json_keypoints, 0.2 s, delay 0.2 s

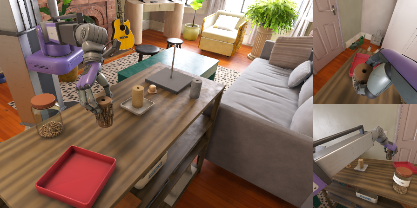R 601 -640 175, 49 -14 -86, -30 -95 -1, 44, tips 15 18 122, 21 76 123, 4 77 123, -13 70 119, -28 72 108. Base. Camera 841 -1162 568, -12 82 -56, 98 19 7
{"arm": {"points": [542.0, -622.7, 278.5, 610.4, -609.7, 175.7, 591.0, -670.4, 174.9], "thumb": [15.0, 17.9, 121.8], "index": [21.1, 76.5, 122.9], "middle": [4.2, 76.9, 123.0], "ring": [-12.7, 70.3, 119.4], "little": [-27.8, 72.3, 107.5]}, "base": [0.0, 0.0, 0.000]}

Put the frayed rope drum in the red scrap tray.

{"arm": {"points": [518.2, -712.0, 251.1, 585.0, -715.3, 148.5, 564.3, -759.3, 148.0], "thumb": [17.0, 36.0, 117.8], "index": [21.1, 65.2, 121.0], "middle": [4.0, 69.7, 121.0]}, "base": [0.1, 0.0, 0.000]}
